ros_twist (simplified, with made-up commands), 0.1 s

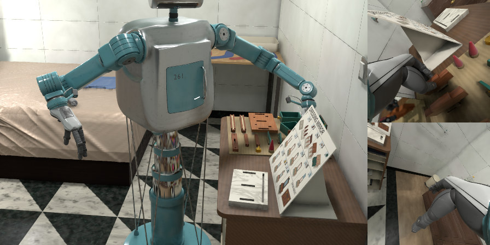R 189 -541 239, -1 1 -100, 100 -1 -1, 96, tips 15 -12 123, 21 106 124, 4 106 125. L 424 440 73, 0 0 -100, -71 71 0, 7, tips 15 -34 124, 21 -56 125, 4 -56 125. Base. Camera 1348 -1089 832, -70 61 -38, 66 75 1

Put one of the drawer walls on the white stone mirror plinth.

right_twist: {linear: {x: 0.000, y: 0.000, z: 0.000}, angular: {x: 0.00, y: 0.00, z: 0.00}}
right_gripper: {position: 0.096}
right_thumb: {thumb_x: 0.000, thumb_y: 0.000, thumb_z: 0.000}
right_index: {index_x: 0.000, index_y: 0.000, index_z: 0.000}
right_middle: {middle_x: 0.000, middle_y: 0.000, middle_z: 0.000}
left_twist: {linear: {x: -0.013, y: -0.010, z: 0.107}, angular: {x: 0.03, y: 0.03, z: -0.26}}
left_gripper: {position: 0.000}
left_thumb: {thumb_x: 0.000, thumb_y: 0.000, thumb_z: 0.000}
left_index: {index_x: 0.000, index_y: 0.000, index_z: 0.000}
left_middle: {middle_x: 0.000, middle_y: 0.000, middle_z: 0.000}
cmd_vel: {linear: {x: 0.000, y: 0.000}, angular: {z: 0.00}}
